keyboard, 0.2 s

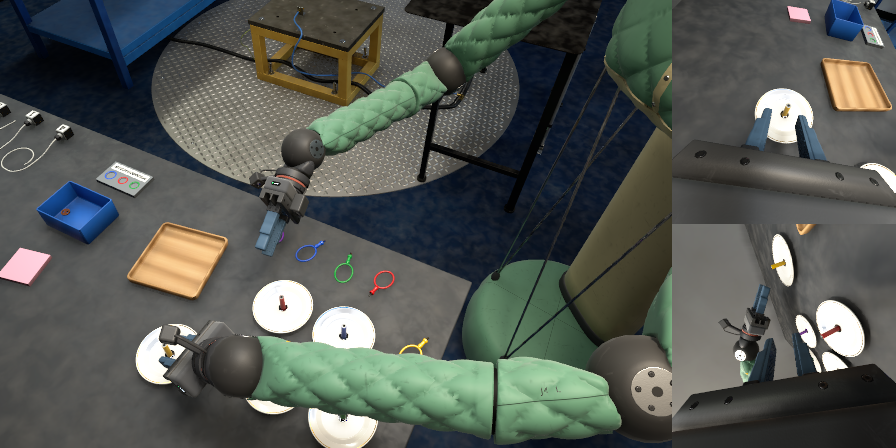R -132 757 566, -32 36 -88, 22 93 30, 24. L -274 802 376, -67 63 39, 51 0 86, 34. Camera 887, 0 77 63, 100 0 0

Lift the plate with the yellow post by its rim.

R> w1 L> a1 f2 w2
